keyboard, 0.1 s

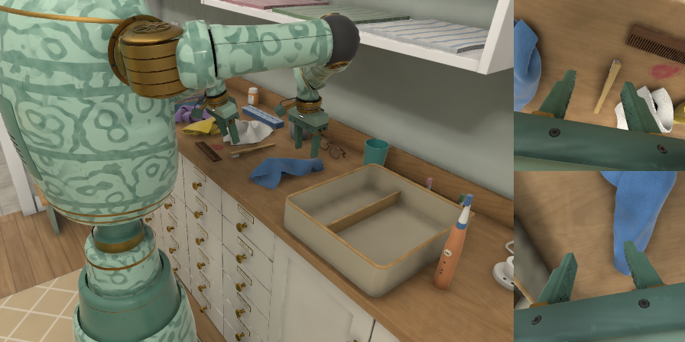R 155 493 1005, 5 100 4, -58 0 81, 56. L -67 504 1102, 25 95 17, -58 0 81, 55. Base. Camera 600, 2 49 87, 100 -3 0

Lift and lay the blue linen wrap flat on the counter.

R> a11 f3 s3 l1
